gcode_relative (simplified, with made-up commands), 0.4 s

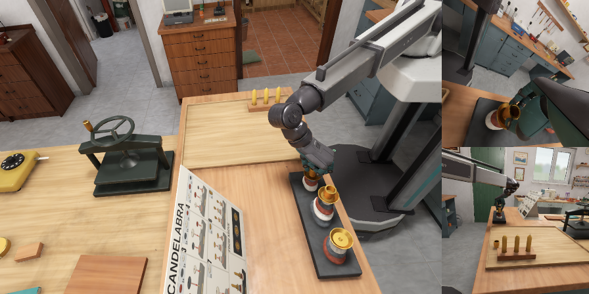R 415 491 916, 1 0 -100, -97 25 -1, 20, tips 14 27 122, 23 63 123, 6 62 122, -8 29 68, -17 30 59. Base. Camera 579 987 1532, 17 -67 -72, -98 -15 -9

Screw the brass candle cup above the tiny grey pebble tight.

G91 G1 X1.5 Y-0.7 Z0.1 A0.2 B0.1 C-45.9 S5.8
M100 (thumb) -0.9 -5.0 3.9
M100 (index) 0.6 2.2 1.0
M100 (middle) 0.2 2.3 1.4
M100 (ring) 0.1 0.0 -3.3
M100 (little) 0.8 1.0 -1.6
